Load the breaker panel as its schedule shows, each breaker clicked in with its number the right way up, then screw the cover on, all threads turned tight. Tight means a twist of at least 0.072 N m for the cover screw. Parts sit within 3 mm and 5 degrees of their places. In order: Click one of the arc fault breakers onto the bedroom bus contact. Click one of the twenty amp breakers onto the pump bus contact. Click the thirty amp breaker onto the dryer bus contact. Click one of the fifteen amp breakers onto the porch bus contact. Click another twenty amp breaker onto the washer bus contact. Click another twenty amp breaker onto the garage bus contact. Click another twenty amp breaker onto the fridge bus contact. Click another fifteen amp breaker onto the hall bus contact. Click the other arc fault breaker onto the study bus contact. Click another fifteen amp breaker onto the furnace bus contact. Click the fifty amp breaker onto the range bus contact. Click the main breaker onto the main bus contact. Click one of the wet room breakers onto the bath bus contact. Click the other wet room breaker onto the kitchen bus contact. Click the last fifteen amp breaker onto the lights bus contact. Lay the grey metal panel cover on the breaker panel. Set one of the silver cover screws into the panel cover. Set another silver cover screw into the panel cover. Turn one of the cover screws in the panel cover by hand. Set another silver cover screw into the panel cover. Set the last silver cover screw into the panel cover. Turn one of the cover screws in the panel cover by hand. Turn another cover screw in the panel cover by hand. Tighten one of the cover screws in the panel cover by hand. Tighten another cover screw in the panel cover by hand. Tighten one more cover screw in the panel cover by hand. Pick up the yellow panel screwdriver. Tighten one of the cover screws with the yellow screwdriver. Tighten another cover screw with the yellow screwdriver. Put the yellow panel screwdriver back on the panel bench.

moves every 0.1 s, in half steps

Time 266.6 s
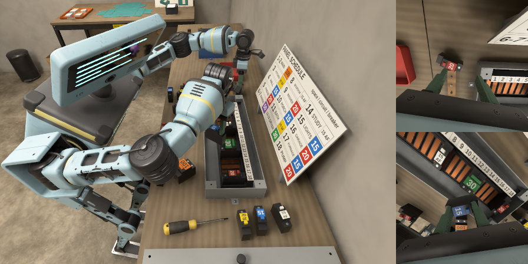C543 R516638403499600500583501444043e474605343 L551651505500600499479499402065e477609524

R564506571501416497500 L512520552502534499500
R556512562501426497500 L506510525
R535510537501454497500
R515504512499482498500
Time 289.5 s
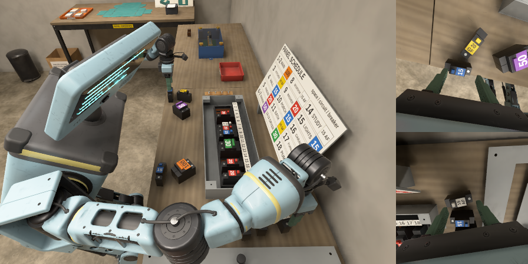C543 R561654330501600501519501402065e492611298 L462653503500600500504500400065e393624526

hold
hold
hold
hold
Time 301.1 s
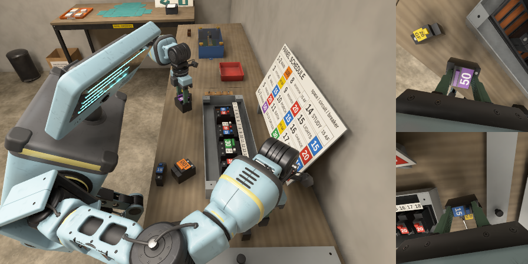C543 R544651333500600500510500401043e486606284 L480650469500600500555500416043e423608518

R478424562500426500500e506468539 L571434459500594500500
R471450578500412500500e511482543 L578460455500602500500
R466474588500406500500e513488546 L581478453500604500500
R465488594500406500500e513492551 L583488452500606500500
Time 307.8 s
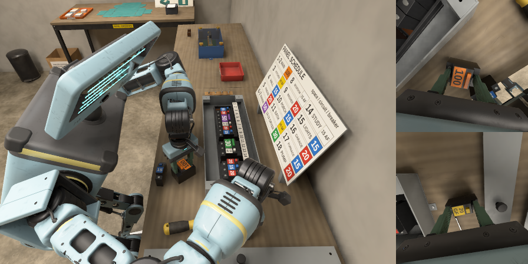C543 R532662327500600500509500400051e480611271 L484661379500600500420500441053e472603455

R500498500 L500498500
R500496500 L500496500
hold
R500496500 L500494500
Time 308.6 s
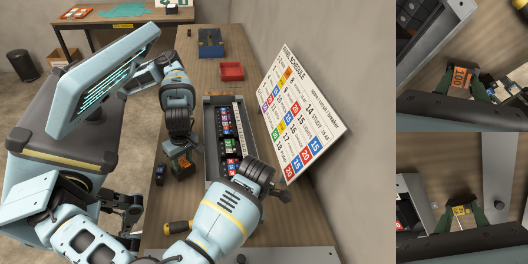C543 R532658327500600500509500400043e480610272 L485657379500600500420500440044e471601455

R498418527497488499500e507460529 L519424540500468500500
R498410556498474501500e515454550 L532420569500446500500
R496430590500456500500e524460568 L544434595500426500500
R495458615500442500500 L551456610500414500500
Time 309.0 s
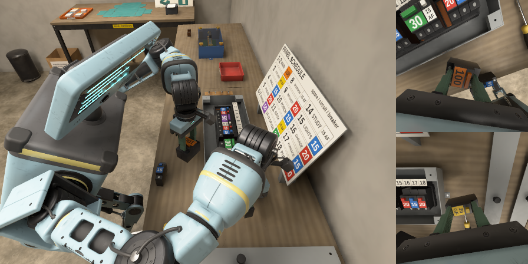C543 R532641338500600500528500404043e483601281 L491642393500600500446499416044e466593465

R495480626500436500500 L552476616500410500500
R496492628500434500500 L555488617502410499500e464492570
R495500626500436500500 L554494618502410499500e467494559
R493500627502436499500 L554496618502410499500e468498554
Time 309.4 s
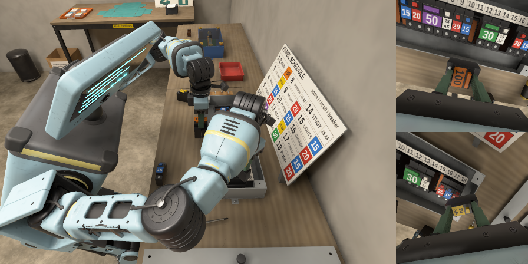C543 R531639365500600500569500428043e490600303 L502639417500600499511499401044e459592480

R494500629502434499500 L554498618502410499500e471502547
R494498629501434497500 L555498617502408499500e475506539
R495502626499436498500 L554498618502408499500e480506532
R495502622500438500500 L554498618502410499500e485506524
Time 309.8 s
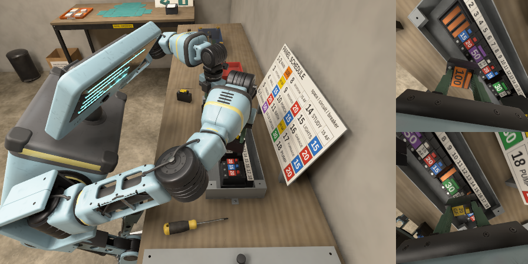C543 R530639393500600500595500468043e491601329 L514639443500600500571500430044e453593489

R495506608502444499500 L552496616502412499500e491506515
R496510583501456497500 L552500612502414499500e495508508
R498508546501474497500 L545502597502422499500e503508501
L538504578502438499500e510512496
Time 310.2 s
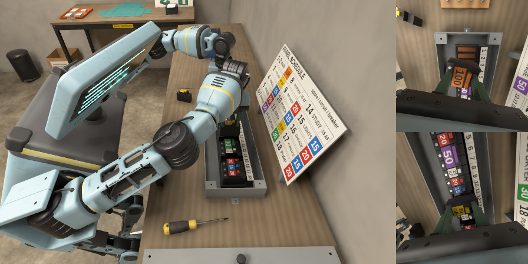C543 R529641411500600500600500500043e486603350 L525639467500600500599500486044e453595491

L522502543502464499500e507506496
hold
L501498497
hold
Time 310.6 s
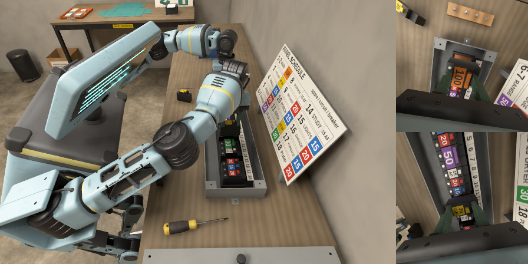C543 R529641411501600500600499501043e486603349 L528640473500600500600500502044e454596491

R500504500 L501504497
R500528500499500503500 L501528497499502498500
R497554499 L501556497
R497566499 L501568497497502499500
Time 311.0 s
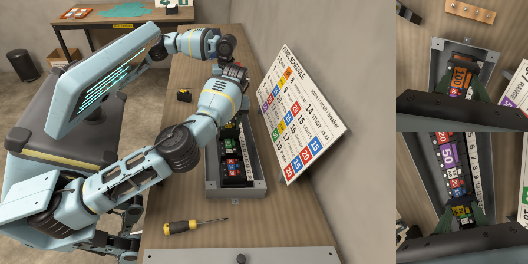C543 R529645411500600500600500501043e488606348 L528644472501600500600499501044e454598493

R500564500 L501564497
R499552498 L499552498e501518509
R497540499 L498538501e500510504
R498532501e503510498 L498530501e500510504
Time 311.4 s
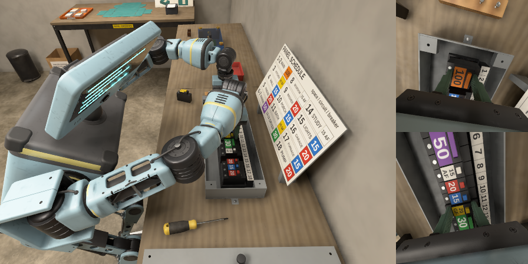C543 R529658411499600500600501501043e490612345 L528658472501600499600499501044e454603495

R500530500e503508501 L499528498e502510503
R500534500498500501500 L500536500
R498538501 L500540500
R498520501 L500522500
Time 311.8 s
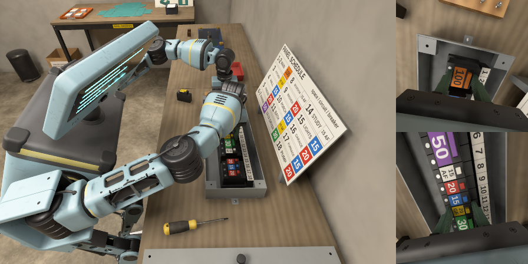C543 R529659411500600500600500501043e490612346 L528659472502600498600498501044e454603495

R500498500 L499498498
R499494498 L499494498
hold
hold
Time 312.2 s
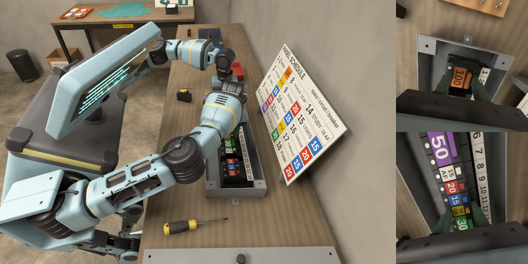C543 R529659411500600500600500501043e490612345 L528659472502600498600498501044e453603496

R499496498499500503522 L499498498501500502522
R499500498 L499500498
R497502499 L499502498
L500506500
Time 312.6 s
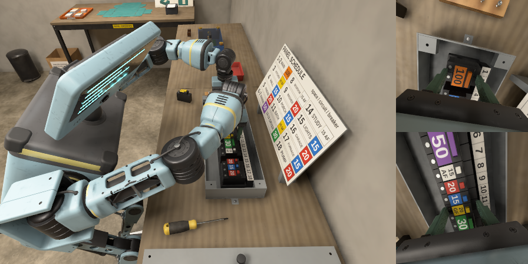C543 R529659411499600500600501500065e490612345 L528659472501600499600499501066e454603495

hold
R499494498 L498494501
R496464498500498500500 L495466503
R487434491500494500500 L488436508500502500500
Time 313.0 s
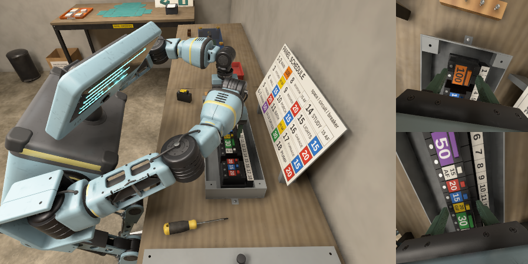C543 R529656411499600499600501501065e490611346 L528656472501600499600499501066e453602495

R460436478500478500500e501458461 L465438520500508500500e469468518
R434458464500460500500e510464430 L440458533501514502500
R419476454500448500500 L424476544501518502500
R408488449500442500500 L414490548498520501500e425518569
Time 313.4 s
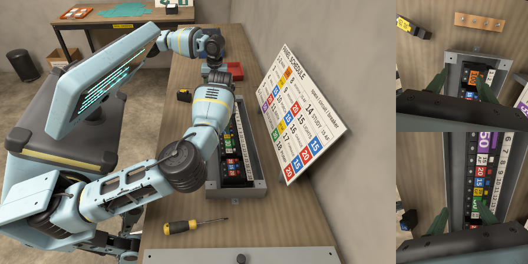C543 R517646404500600499597501526065e491604333 L516646479501600500600499492066e443598503

R400496443500438500500 L406498553498520501500e417532571
R393500440500434500500 L400500559501522502500
R389500438501430502500e502502428 L397502558501524502500e410542560
R386500437501428502500e499502435 L397508558499524503500e410550552
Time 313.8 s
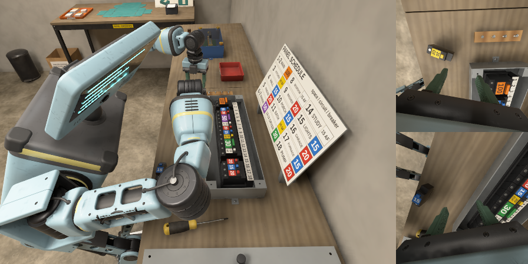C543 R492645390500600500569500573065e492603316 L493646492501600500596499473066e424605517

R386502437501430502500e498506444 L407518555499522503500
R389510438498430501500e499510453 L429536541501518502500
R399520441498432501500e501516464 L454544525501514502500
R422540455498442501500e505526478 L479528511
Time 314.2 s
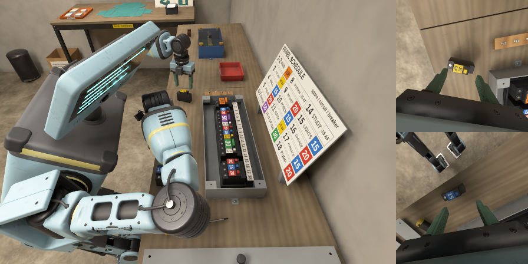C543 R470648378501600500526500597065e492605306 L479653500500600500592500462066e409614524

R448546471501456502500 L495510503
R475530487501476502500
R493510497 L500500500
R498502501498498501500
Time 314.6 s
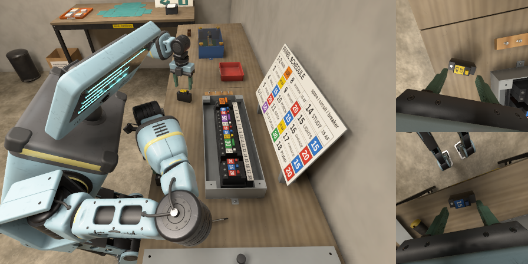C543 R465653375500600500511500599065e493609304 L479653500500600500592500462066e408615524

hold
hold
R503524501500500500489 L502522503500500500489
R503546501 L503542505499500498500
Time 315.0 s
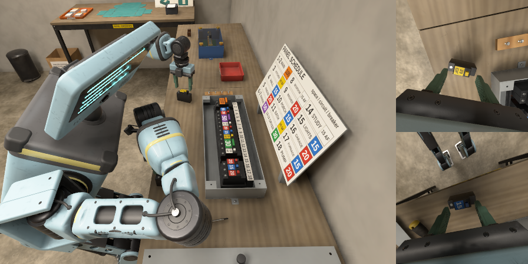C543 R465657376500600500510500599054e493610305 L479656500500600500592500462066e408616524

R502544499 L503544505
R500530500 L501530502
L498516501
R500504500
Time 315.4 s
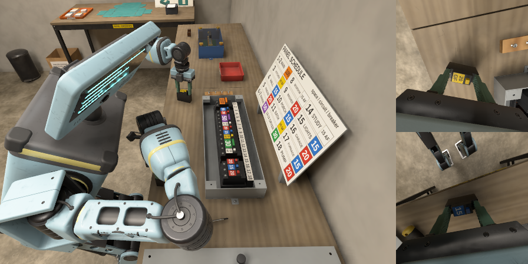C543 R465662376500600500510500599054e494615305 L479662501501600500593499462055e407618525

R500500500 L500500500
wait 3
R500498500500500500478 L500498500500500500478
hold
R500498500 L500498500
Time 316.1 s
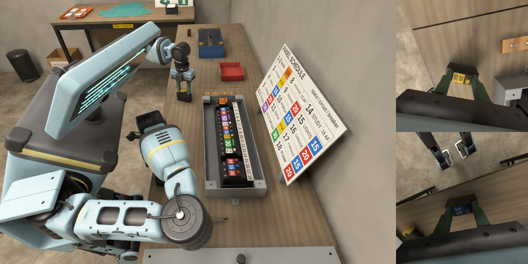C543 R465662376500600500510500599043e494615305 L479661501501600500593499462043e407618525

R500498500
R500496500 L500496500
R500496500 L500494500
R500492500 L500490500
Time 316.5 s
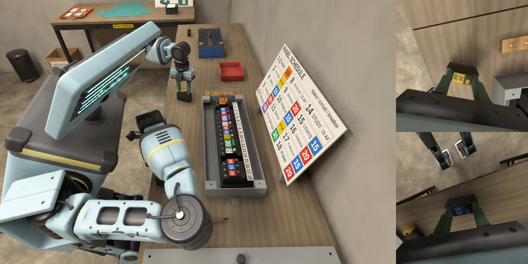C543 R465662375500600500510500599043e494614305 L479661501501600500593499462043e407618525

R501484502 L502484499
R506462501500504500500 L505464497
R515438502500510500500e491462494 L511442491500498500500
R546420506500532500500e485448488 L533422474500492500500
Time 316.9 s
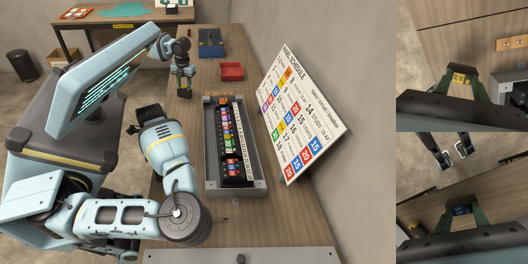C543 R467654376500600500514500599043e493610304 L481654500501600500593499463043e409615524

R580416513500554500500 L558416454501484502500
R611434517500572500500 L582434436501480502500
R626458519500582500500 L598458426502478499500
R634480521500586500500e498486520 L602482421502476499500
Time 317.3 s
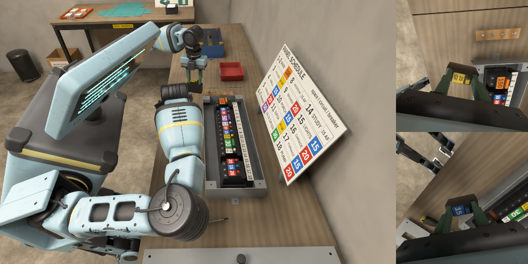C543 R484640379500600500553500585043e491603304 L494640490500600500596500473043e428605515

R637494522500588500500e500488531 L603492420502474499500
R638500523499588498500e502494541 L603498420499474498500
R635502523499584498500e504498554 L602500421501476497500
R617508520501574497500e505502556 L589506431501480497500
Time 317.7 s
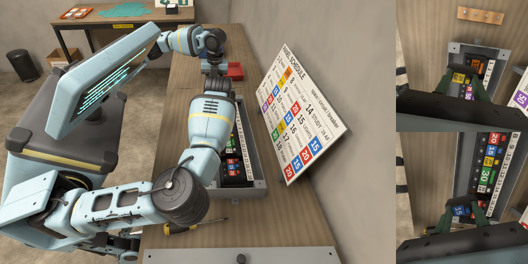C543 R517638384499600500596501529043e492601314 L518639470500600500600500494043e449600499

R592514515501562497500e505510549 L570508446502484499500
R553512509501536497500e503506531 L538506471
R518506503499512498500 L513502491499496498500
L499500503499498498500
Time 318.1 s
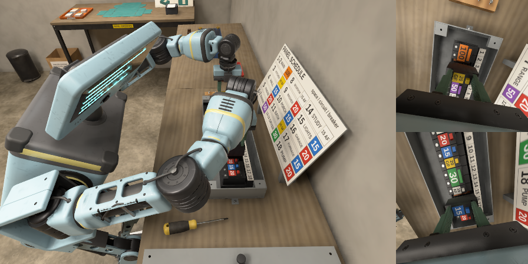C543 R530640385500600500600500500043e492602320 L528640462500600500600500501043e457600489

R498500501
R500506500500500500500
R498530501 L501504502
R497556502 L500512504
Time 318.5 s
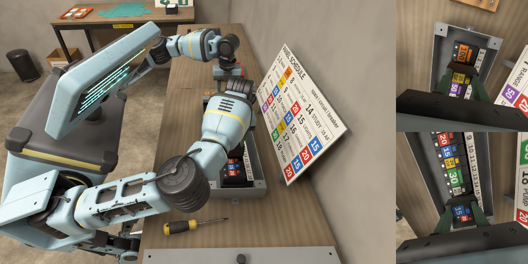C543 R529643386500600500600500500043e492603320 L528640463500600500600500502043e457600489

R497570502 L500532504
R498566501 L499550503
R500552500e506522494 L498562501e498524515
R500540500e503512498 L498564501499500498500e498522515
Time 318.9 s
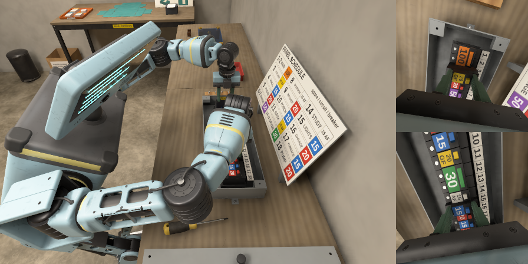C543 R529656386500600500600500500043e494610318 L528650463500600500600500502043e457604492

R498532501 L498554501e498516511
R498530501 L498540501500500500500e502516506
R498536501 L500532500e502512503
R498540501 L501532502e502512503
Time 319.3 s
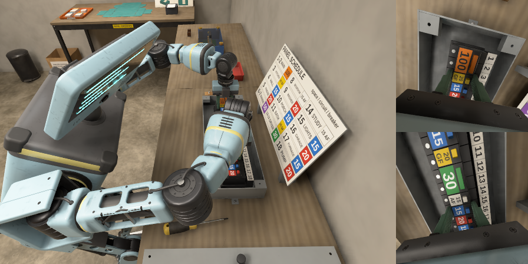C543 R529659386501600500600499500043e495611318 L528658463501600499600499501043e457607493

R498520501 L501538502e500514504
R497500499 L499540503e498518508
R498496501 L499520503
R498494501 L499500503
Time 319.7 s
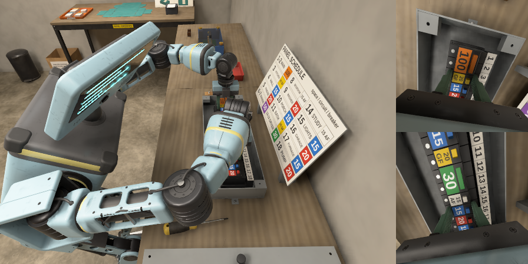C543 R529659386501600500600499500043e495611318 L528659463502600499600499501043e457607494

L499494503
hold
hold
R497498499498500501527 L498498501501500502522
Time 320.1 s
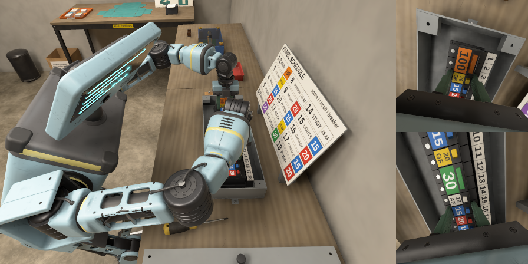C543 R529659386501600500600499500044e494611317 L528659463501600499600499501043e456607494

R497500499 L498500501
R498504501 L498502501
R500506500 L500504500
hold
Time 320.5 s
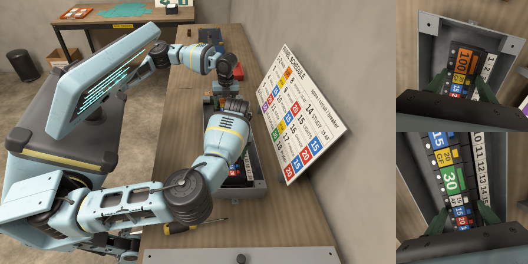C543 R529659386501600500600499500070e495611318 L528659463501600500600499502065e457608494

R501496497 L499496503
R502470485498504501500 L494466516
R504446462500510500500 L485436533
R509452425500522500500 L474444557e468478528
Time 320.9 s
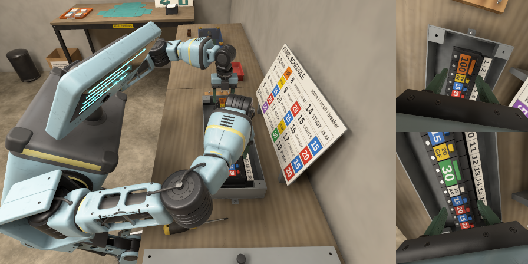C543 R530652380500600499600499495070e494608315 L526650468501600500600499501065e455605495

R512474393500532500500 L469470570e460486537
R517492378501538502500 L479490549501500502500
R517498373500538500500e476502399 L492498517
R517502373500538500500e471502407
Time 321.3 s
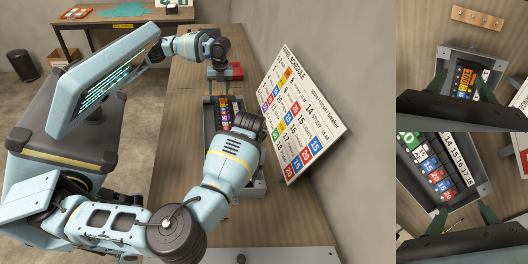C543 R533650354500600500595499468070e490607295 L522648477500600500600500501065e449603500

R515500374500538500500e467506412
R515500374498540501500e466510420
R515500374498540501500e463508427
R515500374500538500500e463506434
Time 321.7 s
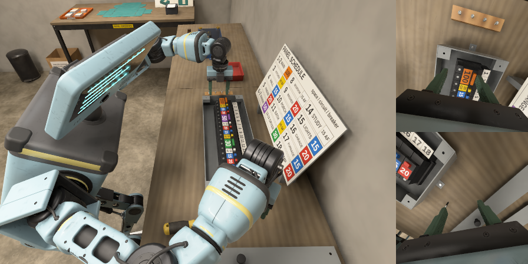C543 R536650327500600500581500442070e483609277 L522648477500600500600500501065e449603500

R516500376500538500500e461508439
R516500376500538500500e464512447
R517500373500538500500e465510453
R517500373500538500500e467508459
